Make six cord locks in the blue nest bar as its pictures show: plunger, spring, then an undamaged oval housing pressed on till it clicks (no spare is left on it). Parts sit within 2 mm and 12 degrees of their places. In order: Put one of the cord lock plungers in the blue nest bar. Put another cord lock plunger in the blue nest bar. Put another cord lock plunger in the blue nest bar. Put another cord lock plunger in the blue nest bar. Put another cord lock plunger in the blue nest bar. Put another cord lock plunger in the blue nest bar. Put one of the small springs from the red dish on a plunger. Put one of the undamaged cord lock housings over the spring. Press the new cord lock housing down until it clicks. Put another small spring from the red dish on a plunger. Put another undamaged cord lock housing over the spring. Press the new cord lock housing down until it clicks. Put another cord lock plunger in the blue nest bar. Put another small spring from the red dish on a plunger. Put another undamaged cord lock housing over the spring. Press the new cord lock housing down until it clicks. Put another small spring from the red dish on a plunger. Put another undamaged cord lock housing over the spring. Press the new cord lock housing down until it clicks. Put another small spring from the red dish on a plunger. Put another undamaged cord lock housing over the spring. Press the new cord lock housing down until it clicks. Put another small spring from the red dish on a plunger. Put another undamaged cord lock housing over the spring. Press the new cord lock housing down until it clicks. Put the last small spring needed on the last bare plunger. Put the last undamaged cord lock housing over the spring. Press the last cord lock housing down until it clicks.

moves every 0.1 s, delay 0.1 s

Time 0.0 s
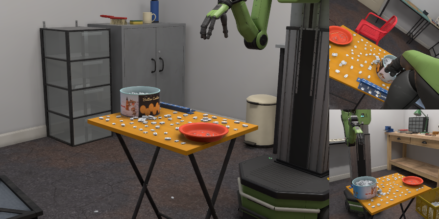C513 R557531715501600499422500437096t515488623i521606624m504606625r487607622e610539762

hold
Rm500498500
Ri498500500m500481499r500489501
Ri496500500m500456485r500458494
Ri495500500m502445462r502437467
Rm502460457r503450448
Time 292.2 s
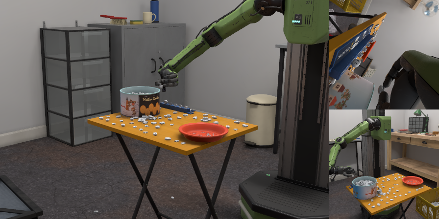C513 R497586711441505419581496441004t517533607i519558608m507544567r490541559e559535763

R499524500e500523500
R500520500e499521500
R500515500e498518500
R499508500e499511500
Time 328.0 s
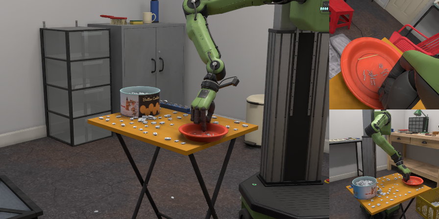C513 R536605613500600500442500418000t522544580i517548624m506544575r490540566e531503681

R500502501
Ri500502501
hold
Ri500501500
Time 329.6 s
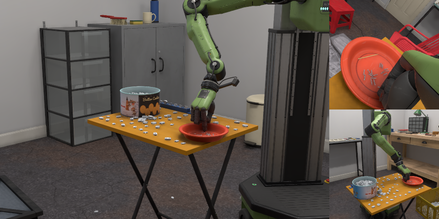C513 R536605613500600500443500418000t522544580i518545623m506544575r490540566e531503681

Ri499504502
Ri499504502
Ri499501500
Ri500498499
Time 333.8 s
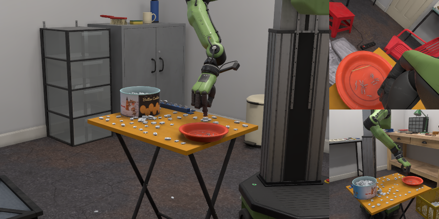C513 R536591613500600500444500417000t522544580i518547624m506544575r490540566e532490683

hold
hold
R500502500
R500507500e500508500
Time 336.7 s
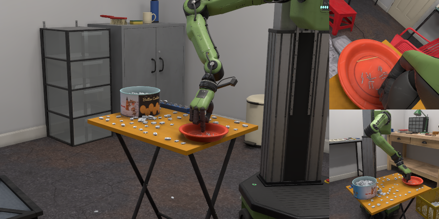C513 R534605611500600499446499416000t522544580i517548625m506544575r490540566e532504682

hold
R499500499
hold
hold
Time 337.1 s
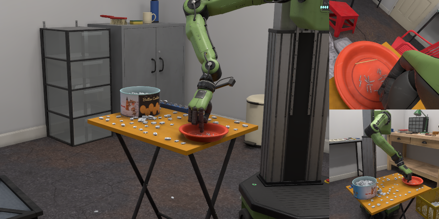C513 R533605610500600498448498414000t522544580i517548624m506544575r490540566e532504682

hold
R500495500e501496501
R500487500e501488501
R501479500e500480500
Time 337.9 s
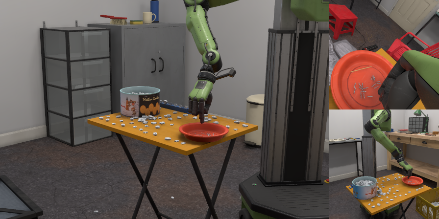C513 R533596610500600498448498414000t522544580i517548624m506544575r490540566e532495682

R500500499
hold
hold
hold
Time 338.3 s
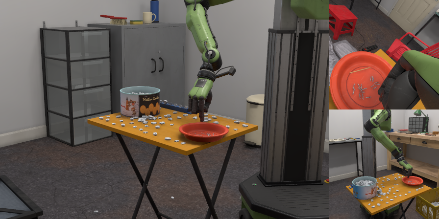C513 R533595610500600498448498414000t522544580i517548624m506544575r490540566e532495682

R500497500e500497500
R500491500e500491500
R500486500e500487501
R501487501e501488501
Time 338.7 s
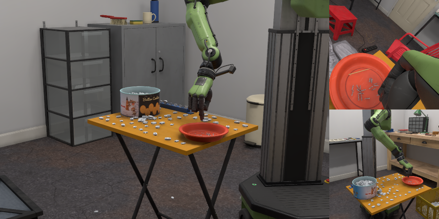C513 R533592609500600498448498414000t522544580i517548624m506544575r490540566e532493682

R500493501e500494501
Re500499500
hold
hold
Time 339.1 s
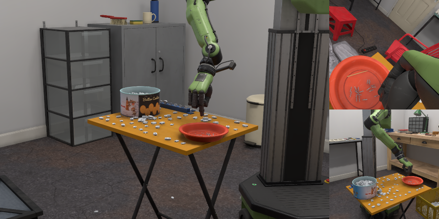C513 R533590610500600498448498414000t522544580i517548624m506544575r490540566e532489682

hold
R504505502501489500500
R507510505502480500500
R505508504502484500500
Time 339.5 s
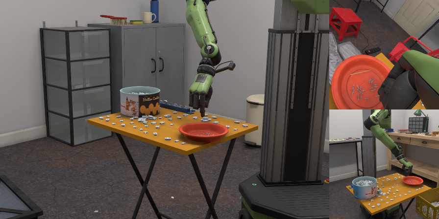C513 R534591610500600499458499409000t522544580i517548624m506544575r490540566e532490683

hold
hold
hold
hold
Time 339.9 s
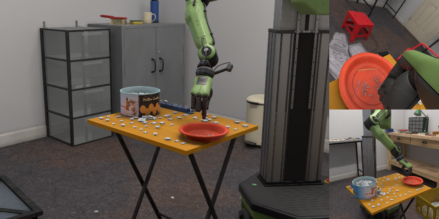C513 R535593611500600500467500406000t522544580i517548624m506544575r490540566e532490683

R500505501e502507503
R500513501e502515503
R500521500e502523504
R500524499e501526502
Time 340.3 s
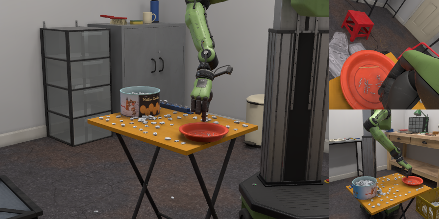C513 R535596612500600500466500406000t522544580i517548624m506544575r490540566e532493684

R500522499500500500500e500523500
R500517499e499516498
Re499508498
hold
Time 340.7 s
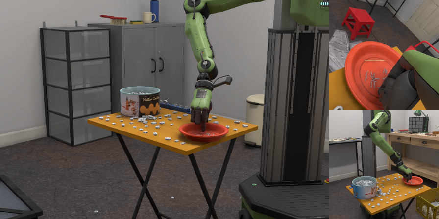C513 R535605611500600500466500406000t522544580i517548624m506544575r490540566e532502684

hold
hold
hold
R500501500
R500502500
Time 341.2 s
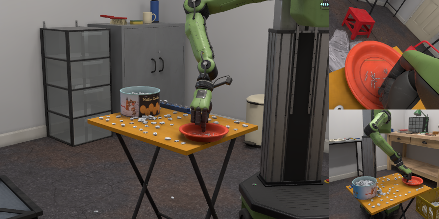C513 R535605611500600500466500406000t522544580i517548624m506544575r490540566e532503684

Ri499503501
hold
hold
R500502501500500499500i500503501
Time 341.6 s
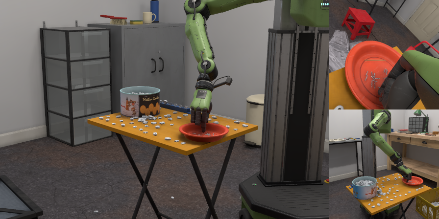C513 R535605611500600499466499406000t522544580i517548624m506544575r490540566e533503684

Ri500502501
hold
Ri500501500
Ri500499500
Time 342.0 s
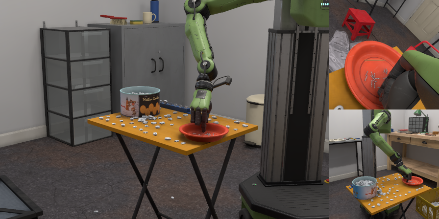C513 R535605611500600499466499406000t522544580i518547624m506544575r490540566e533503684

hold
hold
R500501502501499500500
R500500502i500501500
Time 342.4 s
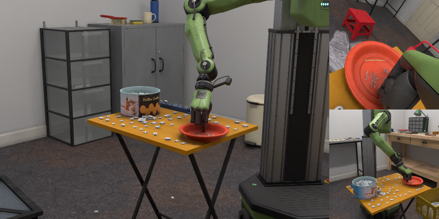C513 R535605611500600499467499406000t522544580i517546624m506544575r490540566e533503684

R500500502501500501500
hold
Ri499503501
Ri499504501
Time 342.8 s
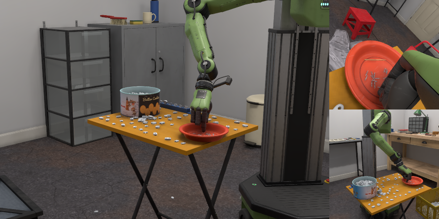C513 R535605612500600500467500406000t522544580i518547624m506544575r490540566e532503684

R500500500i499503501
R499499497
R498498495499500499500
R498499494i500497499
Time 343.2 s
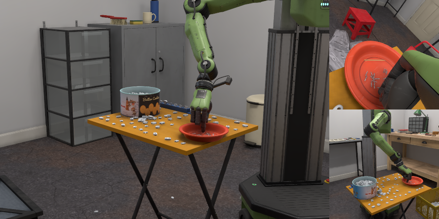C513 R535605611500600500467500406000t522544580i517550625m506544575r490540566e532503683

R499499495498499500500i500497499e501503500
R499500495i500498500e503506504
R499500496498500501500
R499500497
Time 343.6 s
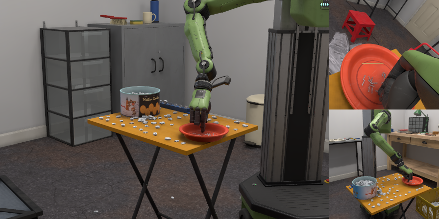C513 R534605609500600497468498405000t522544580i517548625m506544575r490540566e532503683

hold
hold
hold
R501498500e500498501
R501491500e500491501
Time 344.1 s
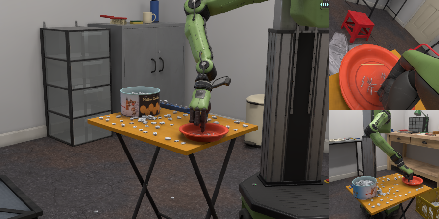C513 R533605608499600497468497405000t522544580i517546624m506544575r490540566e533504683

R500483500e500482500
R500478501e499477499
R500479501e501480501
R500485500e501486502
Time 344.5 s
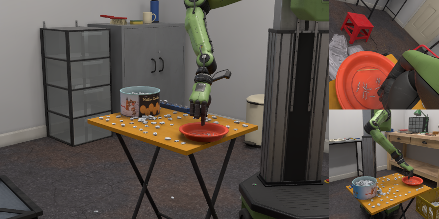C513 R534597608500600497468497405000t522544580i517546624m506544575r490540566e533498683

R500494500e501494501
hold
hold
hold
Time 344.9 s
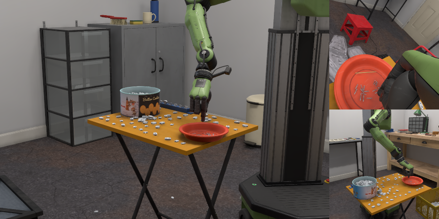C513 R533595608500600497467497405000t522544580i517546624m506544575r490540566e533494684

hold
Ri500503501
Rt499501509i498513503
Rt497489533i497533505
Rt495462543i497547502
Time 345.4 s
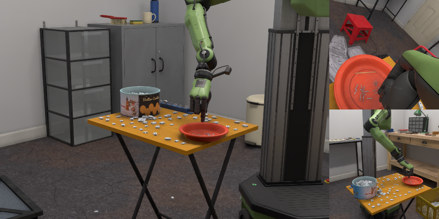C513 R533595608499600497468497405000t521544586i517552626m506544575r490540566e533494683

Rt495445530i500545497
Rt497460511i500530495
Rt499478499
Rt499492498
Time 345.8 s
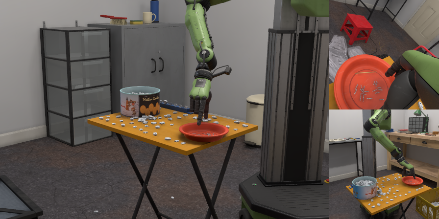C513 R533595608499600497468497405063t516494624i515600625m506544575r490540566e533494683

hold
hold
R500499500t500499500
R500496500e500496500
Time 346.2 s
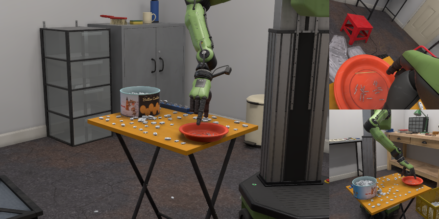C513 R533595608499600497468497405071t515488623i515604624m506544575r490540566e533494683

R501493500e500493501
R501493500e501494501
hold
R500500500
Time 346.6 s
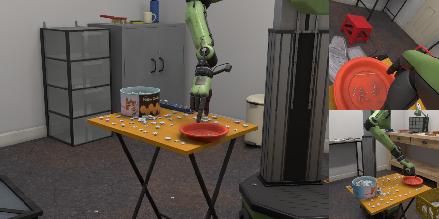C513 R534592608499600497468497405071t515488623i515604624m506544575r490540566e533492683

hold
R500500500
Rt500501500i500499500
R500500499500497500500t500509501i500491501
R500500498499492500500t500513501i500488501
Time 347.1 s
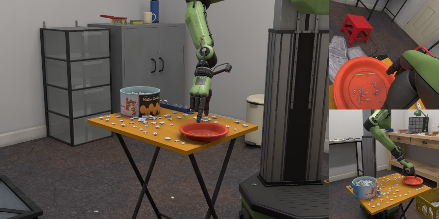C513 R534592608499600497468497405071t515488623i515603625m506544575r490540566e533492684

R499499496499487500500t500514499i500492499
R499498495498483500500t500512494i500496498
R499497496498483501500t500513486i500493488
R499497497498486501500t501511484i501488482
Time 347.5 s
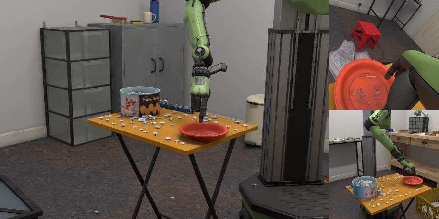C513 R533592607500600495484495401047t515505622i515590625m506544575r490540566e532491683

R499498499499491500500t501511488i501490484
Rt501512495i501491493
Rt501511499i501490499
R501500500500500500500t501510500i501488500
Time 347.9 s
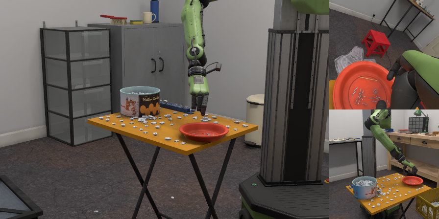C513 R533591606500600493499493400025t516520607i516576608m506544575r490540566e532490681

Ri502488500
Ri501495500
Rt500504500i500495500
R500500500t500504500i500498500
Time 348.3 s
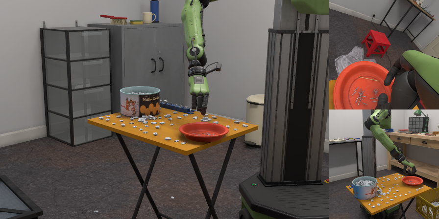C513 R533591606500600493499493400008t517530607i518562608m506544575r490540566e532490681

R500502500t500497498i501495498m500500499r500500499
R500508500t500501499i500498499m500500499e500509501
R500515500t500502500i500499500m499500500e500516501
R500519499t500503501m500500501e500520500
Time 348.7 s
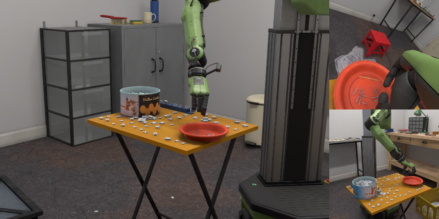C513 R533593606500600493499493400005t517531606i518559607m506543574r490540566e532492682

R500517499t500501500e500517500
R500509499t501502498i501496498m500500499r500500499e500510500
Rt500500499i500499500m500501500r500500501
Rt500503499i500496499m500500499r500500499
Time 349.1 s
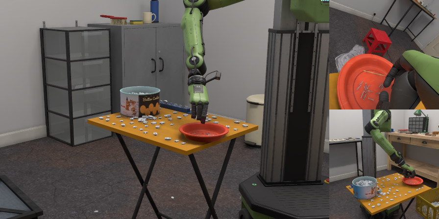C513 R533599606500600493499493400002t517534606i519558607m506543574r490540565e532498681

Rt500500501i500502501m500500501r500500501
hold
Ri500502501
R500499501500496500500
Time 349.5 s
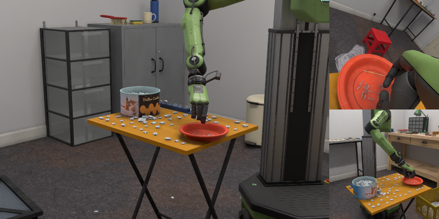C513 R533599606500600493499493400001t518535606i519558608m506544574r490540566e532498681

R500497502500491500500
R500498502500491500500
R500499501
hold
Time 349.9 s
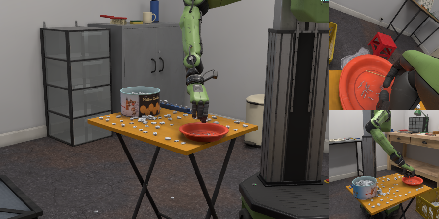C513 R533599606501600493508493401001t518535606i519559608m506544575r490540566e531497680

hold
hold
R500504500e500505501
R500512500e500513501
R500520500e500520501
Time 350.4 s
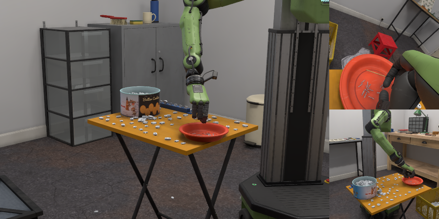C513 R533600607501600493509493401001t518535606i519559608m506544575r490540566e531497680

R500523499e501524501
R500522499e500523500
R501517499e500517500
R501508500
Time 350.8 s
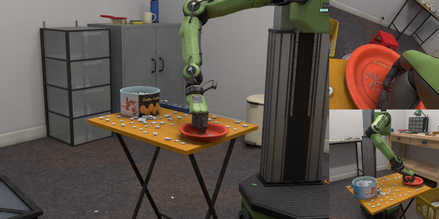C513 R533609606501600493509493401001t518535606i519559608m506544575r490540566e531506681

R500502501
Rt500499502i499501501
hold
Rt500498502
Rt500501502i500498501
